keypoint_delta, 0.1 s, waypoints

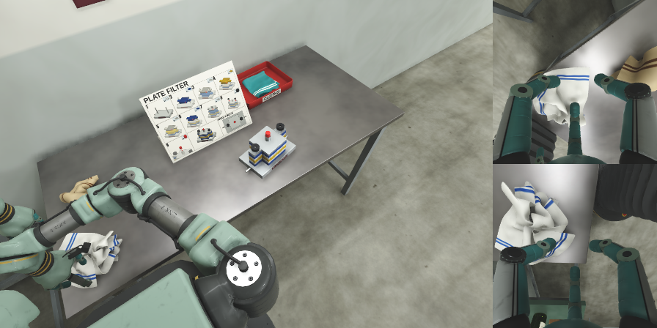R -539 789 156, 1 100 0, 9 0 -100, 56, tips 0 -41 147, 29 17 147, -29 17 146. L -725 799 294, 0 100 0, -47 0 88, 57, tips 0 42 146, 30 -17 147, -29 -17 146. Base. Camera 913, -4 82 57, 100 5 0

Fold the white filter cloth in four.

R480533496496501493501501507t500508500i499500500m500499500 L506538512503500489496500511t500488500i496502500m503502500 B500500500
